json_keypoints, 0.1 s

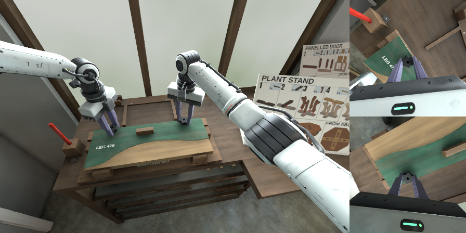R 576 10 88, 0 0 -100, 29 96 0, 35. L 498 299 87, 0 0 -100, 98 -17 0, 35. Base. Head 6 46. Camera 151 8 547, 69 7 -72, 10 -100 0
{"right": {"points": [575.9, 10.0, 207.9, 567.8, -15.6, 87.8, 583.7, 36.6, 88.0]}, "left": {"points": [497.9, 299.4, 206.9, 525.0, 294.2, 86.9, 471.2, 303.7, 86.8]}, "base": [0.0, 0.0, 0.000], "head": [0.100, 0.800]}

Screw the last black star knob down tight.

{"right": {"points": [576.0, 9.0, 207.9, 565.7, -23.8, 87.8, 586.0, 42.8, 88.0]}, "left": {"points": [497.6, 300.2, 207.8, 532.3, 293.9, 88.0, 463.7, 306.0, 87.7]}, "base": [0.0, 0.1, 0.000], "head": [0.097, 0.800]}
